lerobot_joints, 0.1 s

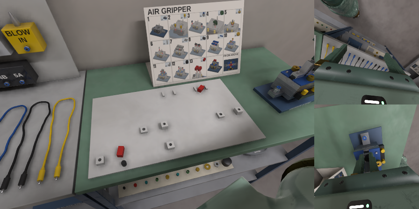R joints 79 94 -63 54 127 -116 -83, 298 -758 994, 3 0 -100, -99 13 -3, 15. L joints 37 146 -23 131 162 -85 32, 268 412 1122, 0 0 -100, 0 100 0, 110. Torso joints 285. Base. Head -29 49. Camera 156 -36 1317, 58 -32 -75, -48 -88 0
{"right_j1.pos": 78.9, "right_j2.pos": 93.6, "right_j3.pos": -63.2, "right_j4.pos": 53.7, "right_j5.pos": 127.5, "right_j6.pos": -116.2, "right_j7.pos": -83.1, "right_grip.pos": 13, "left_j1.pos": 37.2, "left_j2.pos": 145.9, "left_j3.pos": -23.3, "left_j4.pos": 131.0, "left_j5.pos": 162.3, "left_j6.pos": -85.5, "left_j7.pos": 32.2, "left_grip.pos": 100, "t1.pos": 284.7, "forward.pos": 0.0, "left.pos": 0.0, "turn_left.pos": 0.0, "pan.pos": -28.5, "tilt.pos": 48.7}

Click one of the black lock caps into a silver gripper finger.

{"right_j1.pos": 79.1, "right_j2.pos": 93.3, "right_j3.pos": -62.5, "right_j4.pos": 53.4, "right_j5.pos": 127.4, "right_j6.pos": -117.6, "right_j7.pos": -82.6, "right_grip.pos": 0, "left_j1.pos": 37.3, "left_j2.pos": 146.0, "left_j3.pos": -23.2, "left_j4.pos": 131.0, "left_j5.pos": 162.5, "left_j6.pos": -85.6, "left_j7.pos": 32.2, "left_grip.pos": 100, "t1.pos": 284.2, "forward.pos": 0.0, "left.pos": 0.2, "turn_left.pos": 0.0, "pan.pos": -28.5, "tilt.pos": 48.7}
